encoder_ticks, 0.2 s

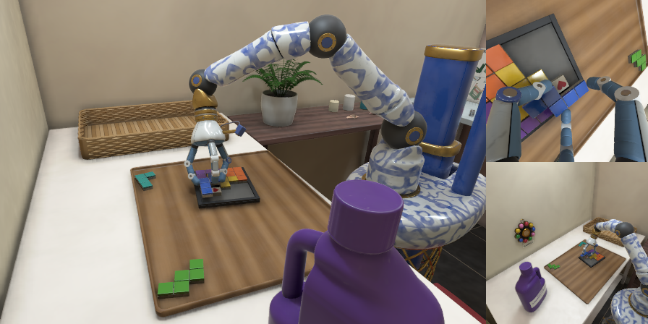R joints 35 41 -16 80 39 76 -69, 501 -276 60, 23 43 -87, 96 3 27, 63, tips 0 -35 146, 37 21 146, -36 19 147. Torso joints 500. Camera 962 347 471, -61 -67 -42, -75 67 2
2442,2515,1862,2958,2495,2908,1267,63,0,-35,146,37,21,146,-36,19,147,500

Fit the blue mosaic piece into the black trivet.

2444,2512,1864,2967,2499,2901,1260,47,0,-26,143,37,21,146,-28,9,144,500
